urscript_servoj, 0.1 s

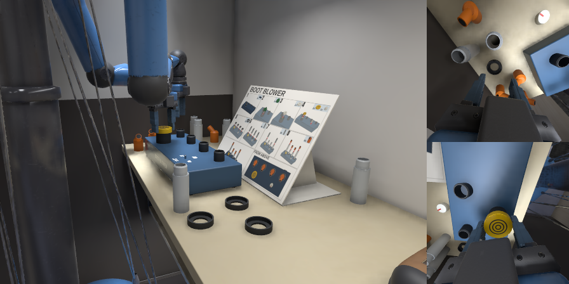R joints -44 -7 115 0 -107 139, 298 -4 122, 0 0 -100, -100 9 0, 58. L joints -11 13 94 0 -107 -54, 501 130 136, 0 0 -100, -91 -41 0, 54. Torso joints 786. Base. Camera -394 -816 330, 74 63 -24, 65 -76 1
servoj([-0.7698, -0.1296, 2.0045, 0.0016, -1.8742, 2.4345]) # right
rq_move(97) # right
servoj([-0.1978, 0.2185, 1.6448, 0.0042, -1.8628, -0.9482]) # left
rq_move(109) # left
set_torso([0.786])
set_base([0.000, 0.000, 0.0000])

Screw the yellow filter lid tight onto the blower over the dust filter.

servoj([-0.7691, -0.1292, 2.0000, 0.0016, -1.8701, 2.8875]) # right
rq_move(110) # right
servoj([-0.1975, 0.2195, 1.6429, 0.0044, -1.8624, -0.9484]) # left
